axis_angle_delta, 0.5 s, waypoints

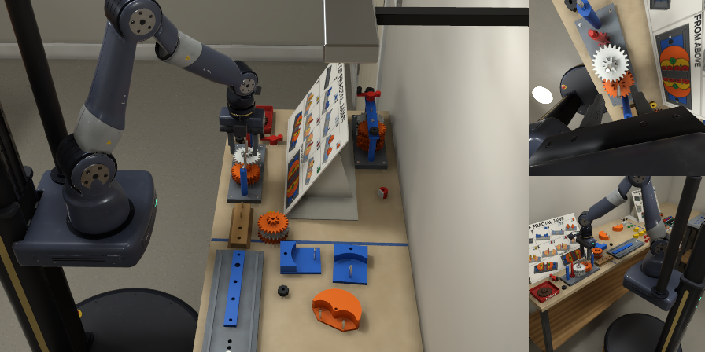R 399 220 919, 0 1 -100, 100 -8 0, 48. Base. Camera 528 -1120 2022, -4 75 -67, 100 4 -2

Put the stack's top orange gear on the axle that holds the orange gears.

position: 2.1 -11.3 -0.5; rotation: -0.50 -0.62 0.61 0.7
base: 0.0 0.0 0.0
